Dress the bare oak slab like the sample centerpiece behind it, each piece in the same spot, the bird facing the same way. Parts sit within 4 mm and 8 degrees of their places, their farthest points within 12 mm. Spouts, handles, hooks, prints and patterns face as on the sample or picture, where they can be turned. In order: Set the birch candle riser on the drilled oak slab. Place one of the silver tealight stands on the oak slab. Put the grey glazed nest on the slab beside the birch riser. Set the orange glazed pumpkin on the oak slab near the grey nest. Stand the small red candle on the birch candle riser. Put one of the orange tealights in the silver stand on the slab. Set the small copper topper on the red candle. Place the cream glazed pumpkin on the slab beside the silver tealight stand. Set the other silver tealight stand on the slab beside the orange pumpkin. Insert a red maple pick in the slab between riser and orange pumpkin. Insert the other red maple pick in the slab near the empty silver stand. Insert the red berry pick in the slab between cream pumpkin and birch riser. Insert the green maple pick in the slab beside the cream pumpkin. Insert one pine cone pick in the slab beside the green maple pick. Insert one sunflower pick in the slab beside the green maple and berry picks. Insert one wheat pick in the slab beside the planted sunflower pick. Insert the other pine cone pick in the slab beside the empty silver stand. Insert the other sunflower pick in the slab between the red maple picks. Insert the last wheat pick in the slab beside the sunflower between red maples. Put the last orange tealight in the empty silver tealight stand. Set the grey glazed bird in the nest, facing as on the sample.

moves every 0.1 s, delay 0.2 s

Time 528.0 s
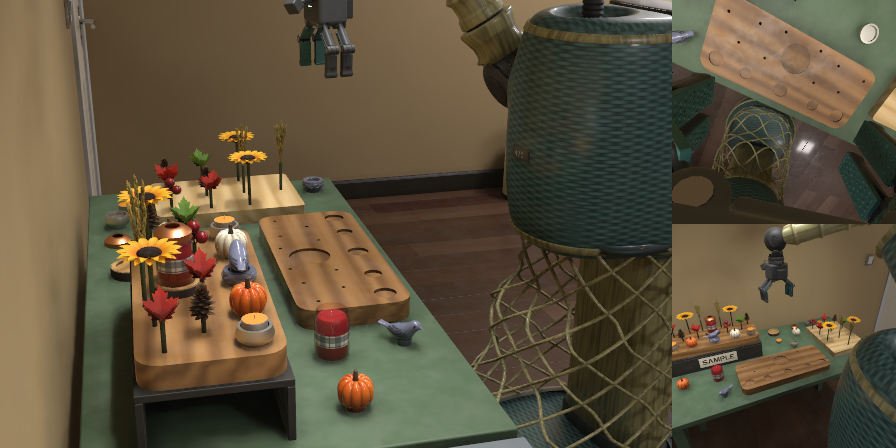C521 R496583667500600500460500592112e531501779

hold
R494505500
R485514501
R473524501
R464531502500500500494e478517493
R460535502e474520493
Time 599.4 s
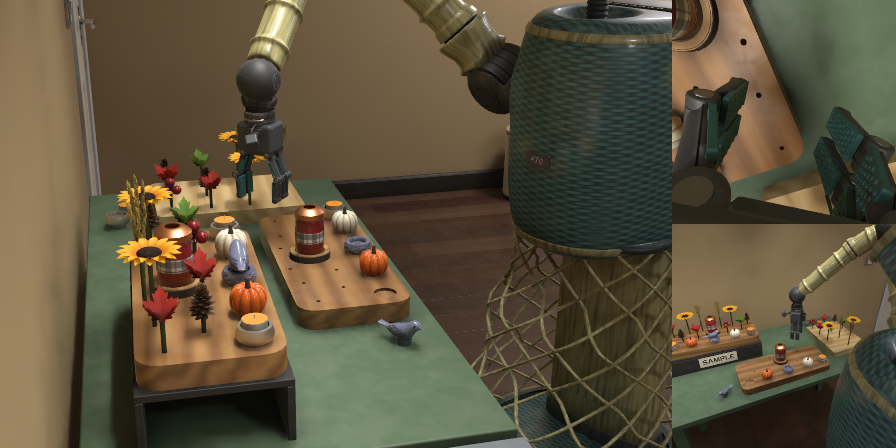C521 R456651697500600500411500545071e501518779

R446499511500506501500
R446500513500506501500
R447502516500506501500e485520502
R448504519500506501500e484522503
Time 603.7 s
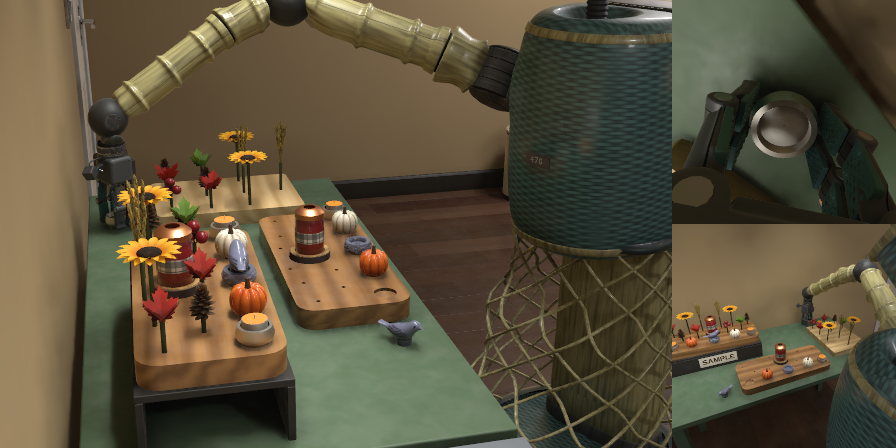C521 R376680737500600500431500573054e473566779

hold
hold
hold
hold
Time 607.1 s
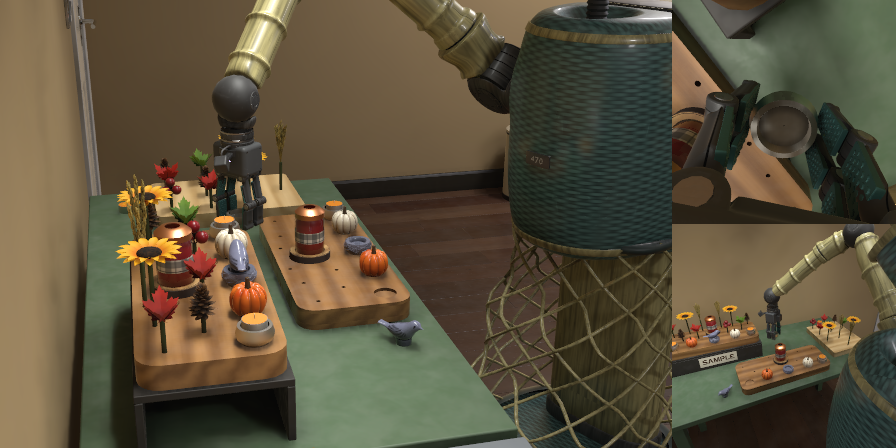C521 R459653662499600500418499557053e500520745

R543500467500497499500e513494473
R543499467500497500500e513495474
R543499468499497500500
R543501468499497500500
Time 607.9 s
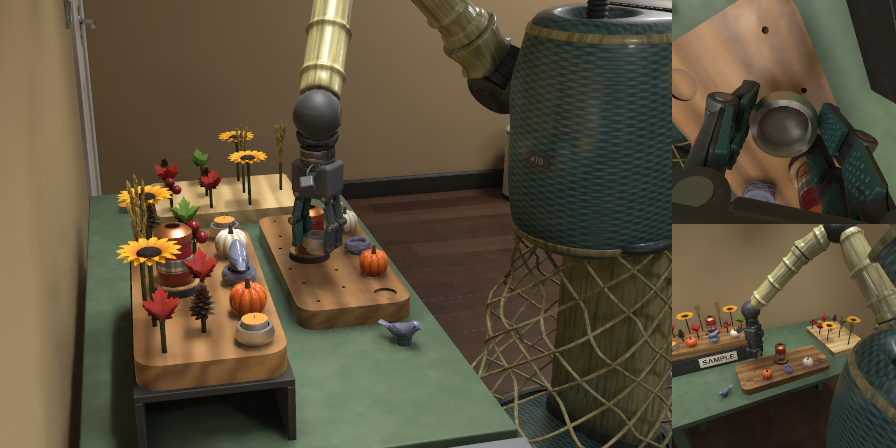C521 R497654634499600500413499549053e515514719

R547516484499497500500
R545519489499497499500
R533520494
R518518498
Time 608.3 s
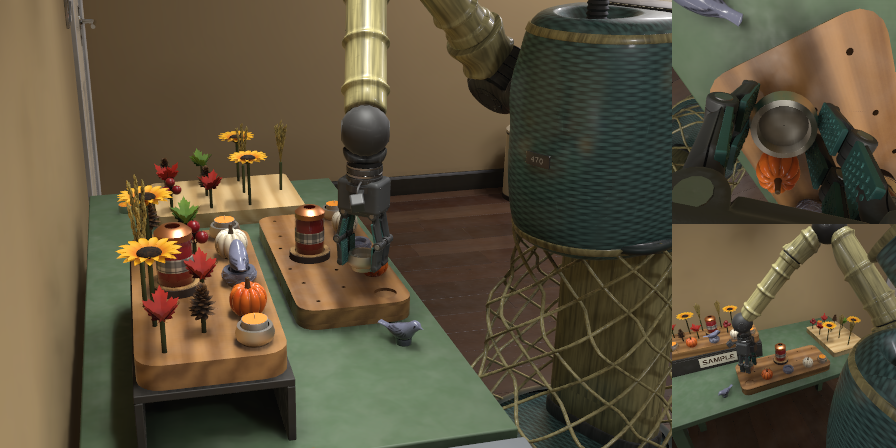C521 R518661626499600500411499545053e523514706

R507511500
R502503500
R500499500
hold
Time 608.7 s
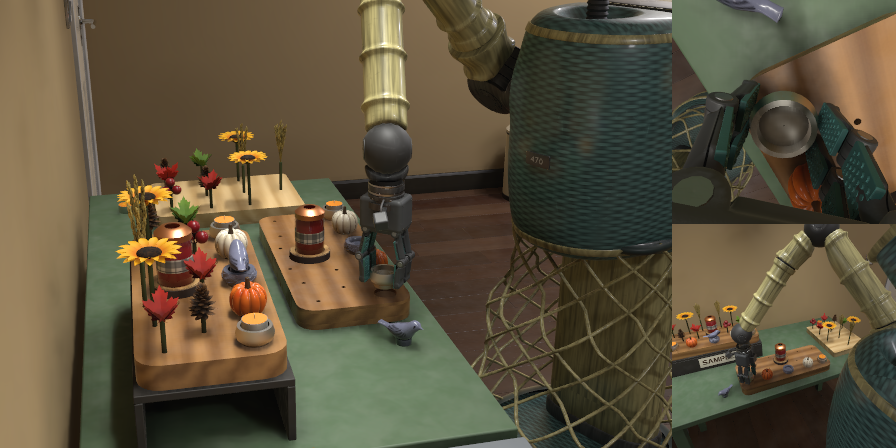C521 R523666626500600500411500545053e525516702

hold
hold
R500500500
R500501501
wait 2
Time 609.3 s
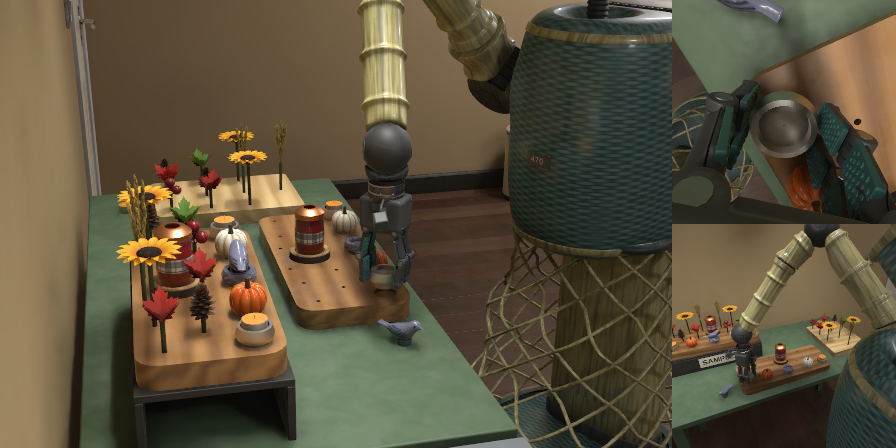C521 R523666626500600500411500545053e524516701

R500499500
hold
R500502501
R502507503
R503510503
R502509501
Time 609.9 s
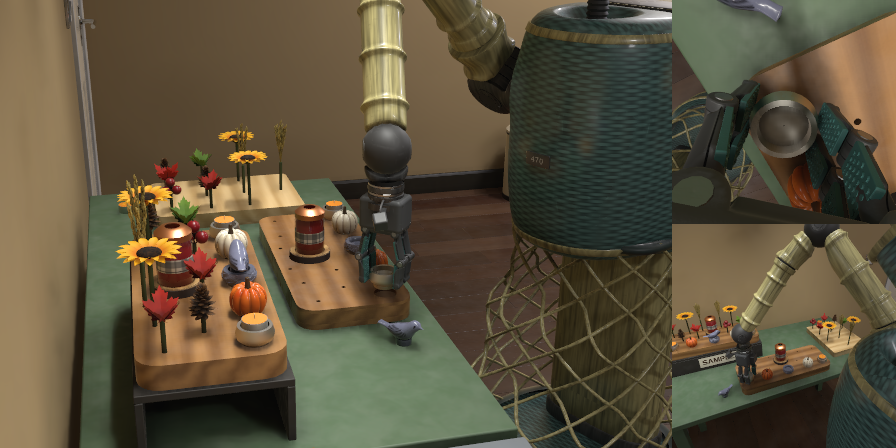C521 R523667626500600500411500545053e524516701

R501508500
R500507500
R500505500
hold
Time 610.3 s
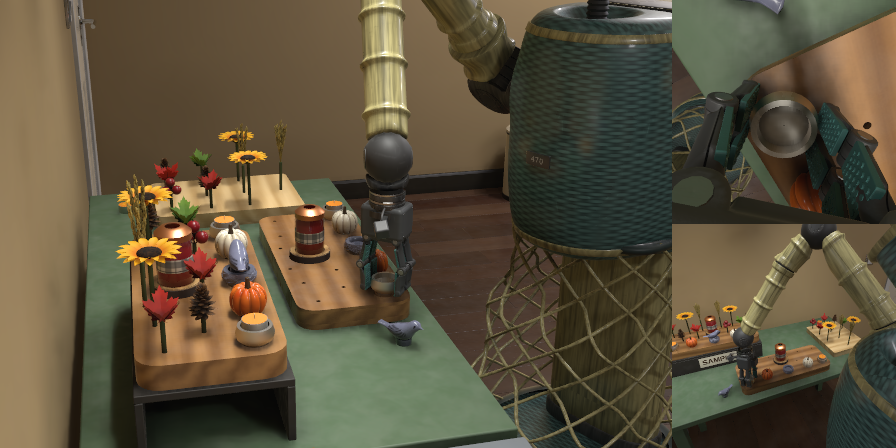C521 R523671627500600500411500545053e525518698

R500501500500499500500
hold
R500501500500500500500
R500502500500500500515
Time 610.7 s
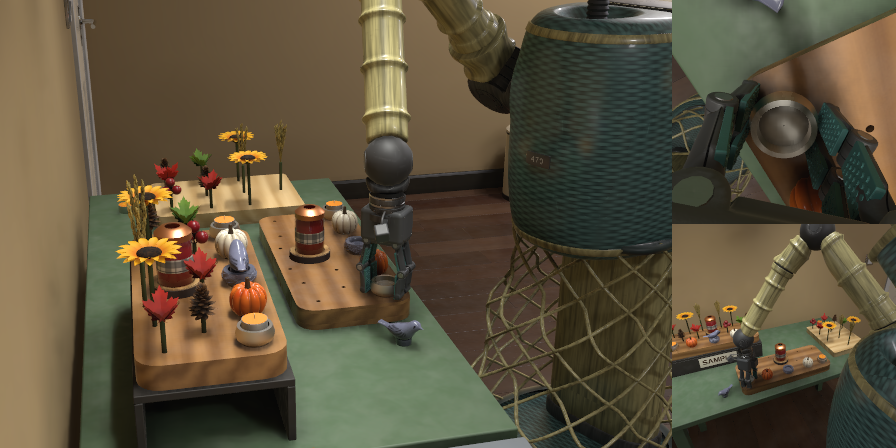C521 R523672627500600500410500544053e525518698

hold
R500501500
hold
R501492500
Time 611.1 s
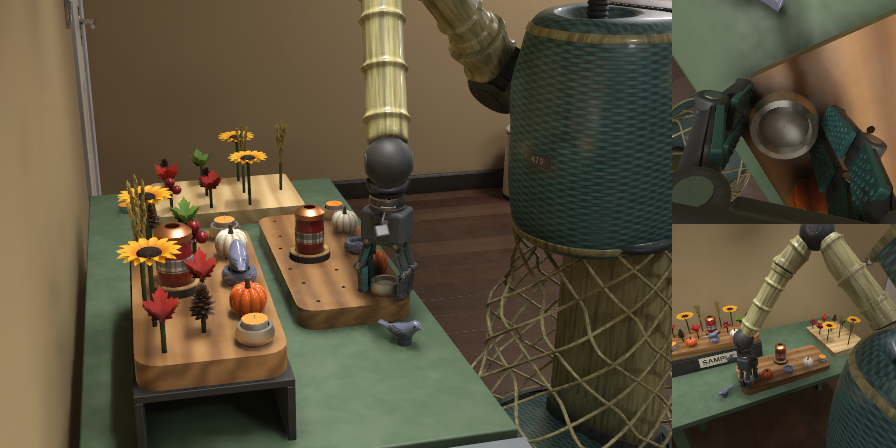C521 R523673627500600500410500544069e525518698

R500481500
R494470508499502500500e500484525
R486465520499505501500e499478537
R479464530499507501500
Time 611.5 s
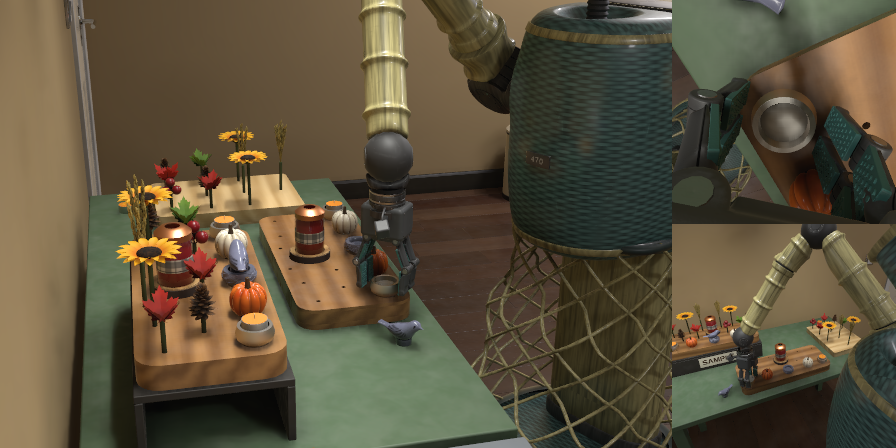C521 R523667627500600500411500545069e525514703

R476466533498508501500
R475468534498509502500
R475468534499509502500
R473469536499509502504e503484548
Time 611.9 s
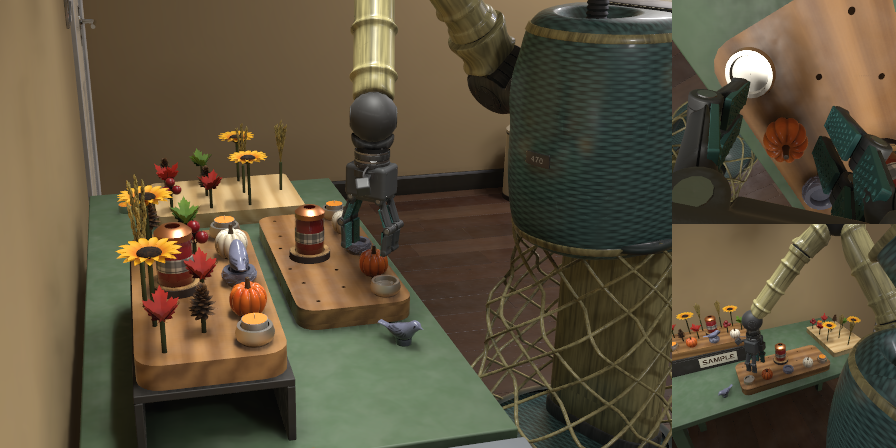C521 R513652640498600497416500554069e526504723

R472472538499509501500e502487549
R471476539498508501500e505488545
R471479539499508502500e507490542
R470483540499509503500e507492539
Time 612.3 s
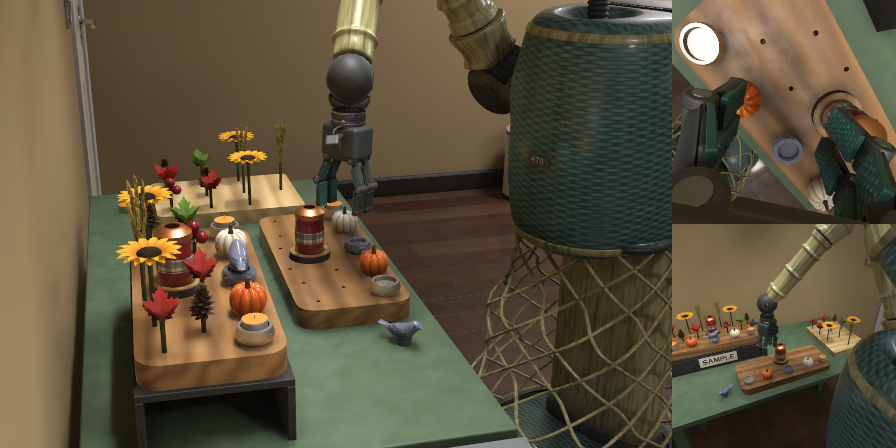C521 R501639656495600494424500565073e528497745

R469487542499509503500e506494536
R468490543499509502500
R468493543499509502500
R468496543500509503508
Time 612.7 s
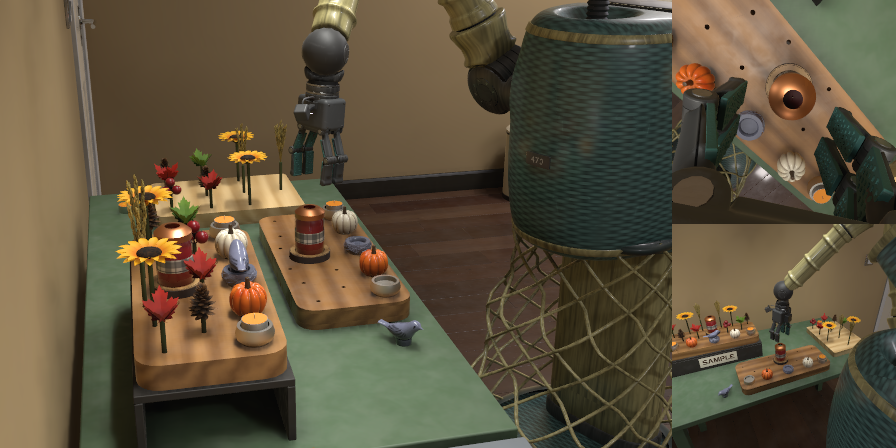C521 R488632674491599492433500574073e529495762

R468499544500509503500e504500525
R468499543499508503500e501502526
R467500544499508503500e502502524
R467500544500509503500e502502521
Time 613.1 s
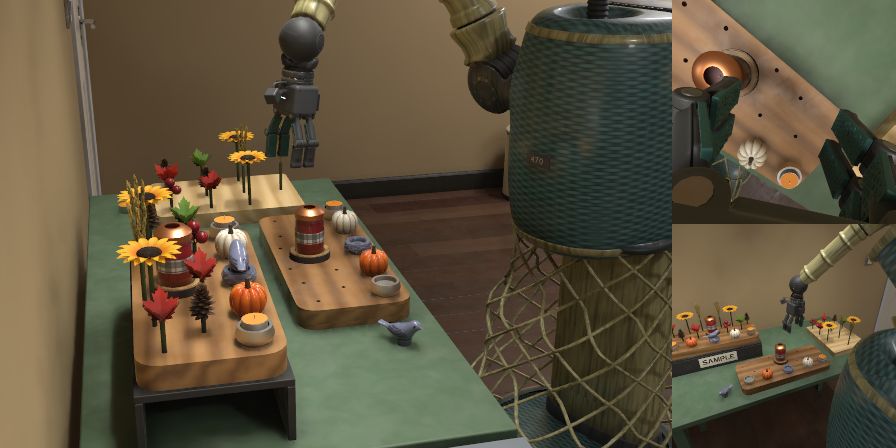C521 R474631693487599492444500583081e530495776

R468500543500509503500
R468500543500509503500
R468500544500508503500e500504519
R467500543499508503500e499506521
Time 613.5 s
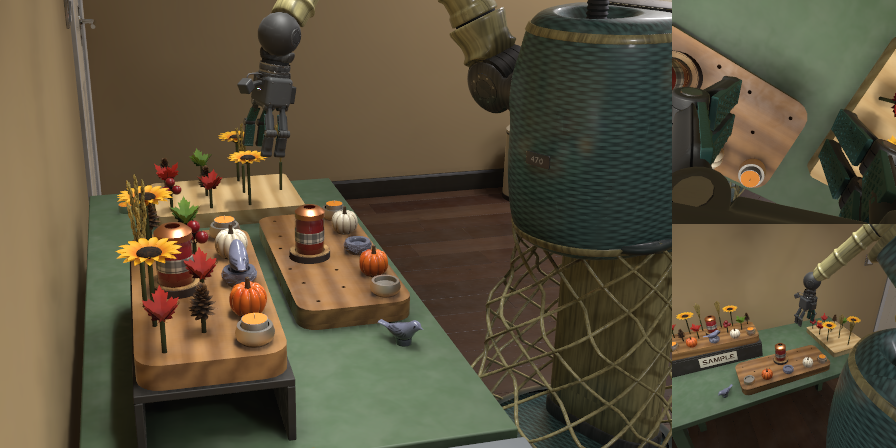C521 R460631712483598492455500589081e531497786

R467502544499509503500e498506517
R468505543500509503500e496507513
R468508542500509503500
R471517536500507503500
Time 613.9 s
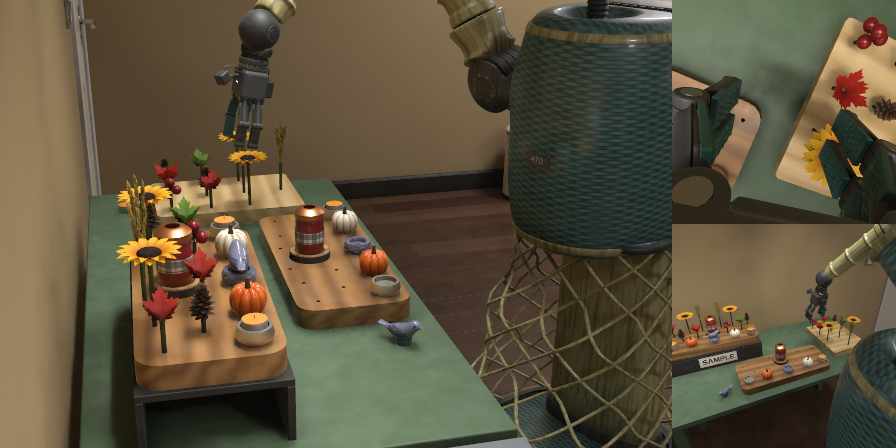C521 R445632732479597492467501594081e529500796

R475528525501505502500
R481533513501504501500
R488530504e479511488
R495519500e486508491
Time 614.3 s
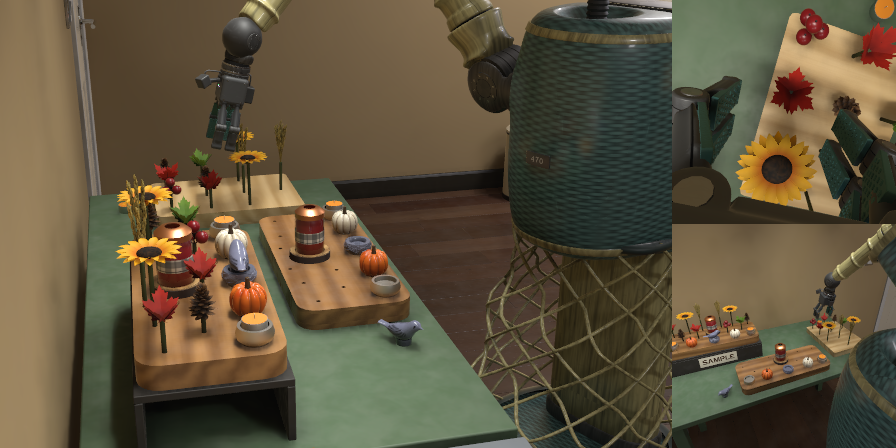C521 R433641745476597494476500597081e521505795

R499507499
R500500499
hold
R500500499
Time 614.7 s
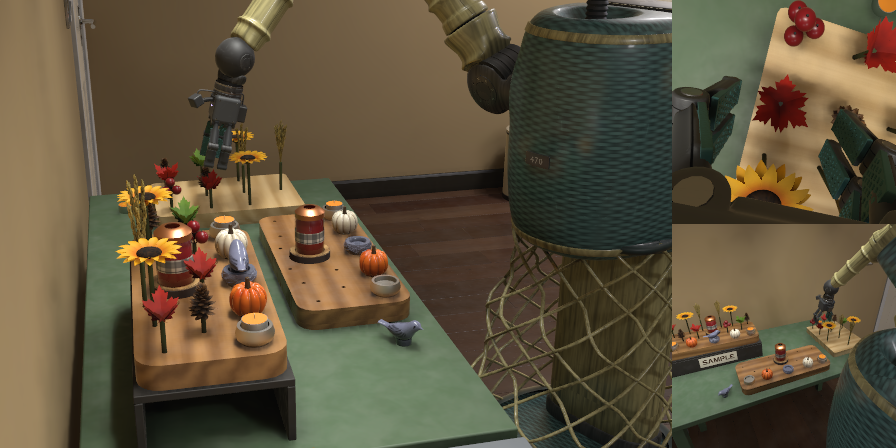C521 R431648745475597494477500597081e518507793

R499506498
R497515498
R495521498
R494522499
